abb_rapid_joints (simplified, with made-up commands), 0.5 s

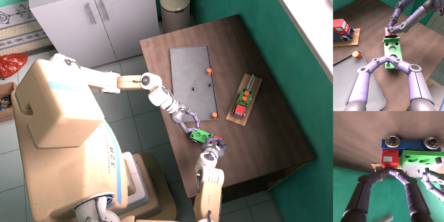R joints 69 29 -94 91 -27 -25 -3, 514 -67 82, 52 49 -70, -68 73 0, 0, tips 0 -5 145, 0 5 146. L joints 26 12 -31 99 -55 -49 138, 452 24 86, 47 -55 -69, -76 -65 -1, 2, tips 0 8 144, 0 -10 145. Torso joints 537. Base. Camera 222 -399 1257, 11 42 -90, 93 -37 -6
T_ROB_R: MoveAbsJ [68.8,28.8,-93.8,90.8,-26.6,-25.3,-2.7], v10, fine, tool0;
T_ROB_R: g_MoveTo 0.0;
T_ROB_R: Set_thumb [0.0,-4.5,144.7];
T_ROB_R: Set_index [0.0,5.4,145.9];
T_ROB_L: MoveAbsJ [25.8,11.8,-31.3,98.7,-54.6,-49.5,137.6], v10, fine, tool0;
T_ROB_L: g_MoveTo 1.5;
T_ROB_L: Set_thumb [0.0,8.4,144.5];
T_ROB_L: Set_index [0.0,-9.7,145.3];
Set_torso [537.4];
Set_base [0.0,0.0,0.0];

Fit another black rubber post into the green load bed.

T_ROB_R: MoveAbsJ [68.7,28.7,-94.0,90.6,-26.7,-25.2,-2.7], v10, fine, tool0;
T_ROB_R: Set_thumb [0.0,15.9,133.1];
T_ROB_R: Set_index [0.0,-26.1,125.7];
T_ROB_L: MoveAbsJ [24.6,13.8,-32.4,99.1,-51.8,-47.4,136.1], v20, fine, tool0;
T_ROB_L: g_MoveTo 0.0;
T_ROB_L: Set_thumb [0.0,-19.3,126.4];
T_ROB_L: Set_index [0.0,30.8,115.9];
